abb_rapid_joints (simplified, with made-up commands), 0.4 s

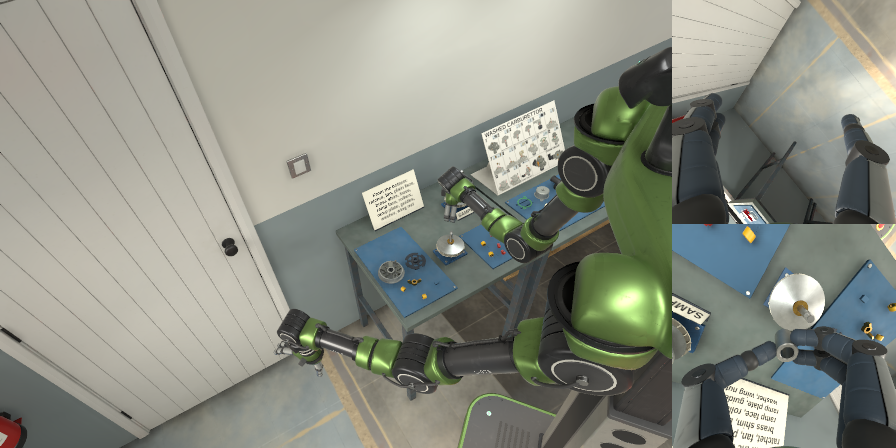R joints 37 12 86 -27 -76 -127, 453 -541 992, -1 10 -99, -3 99 10, 12, tips 0 -15 129, 12 15 131, -12 14 130. L joints 0 38 50 0 -99 0, 727 220 1018, 48 0 -88, -88 0 -48, 126, tips 0 75 145, 12 -74 147, -12 -74 147. Torso joints 833. Base. Camera 211 614 2184, 40 -58 -71, -89 -43 -15
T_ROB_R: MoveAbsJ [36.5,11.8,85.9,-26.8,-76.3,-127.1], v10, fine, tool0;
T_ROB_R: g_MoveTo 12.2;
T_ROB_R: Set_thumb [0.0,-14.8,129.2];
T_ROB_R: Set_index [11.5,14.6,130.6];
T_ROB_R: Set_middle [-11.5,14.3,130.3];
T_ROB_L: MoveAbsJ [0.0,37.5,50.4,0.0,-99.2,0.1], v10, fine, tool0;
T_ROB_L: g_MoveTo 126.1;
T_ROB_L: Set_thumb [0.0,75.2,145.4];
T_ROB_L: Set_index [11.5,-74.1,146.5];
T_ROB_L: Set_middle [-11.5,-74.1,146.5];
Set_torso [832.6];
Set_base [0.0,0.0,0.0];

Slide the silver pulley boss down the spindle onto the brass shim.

T_ROB_R: MoveAbsJ [34.9,8.0,90.0,-24.7,-78.6,-126.0], v100, fine, tool0;
T_ROB_R: g_MoveTo 0.0;
T_ROB_R: Set_thumb [0.0,-10.5,127.5];
T_ROB_R: Set_index [11.5,9.8,128.5];
T_ROB_R: Set_middle [-11.5,10.7,128.1];
Set_base [0.0,-0.1,0.0];
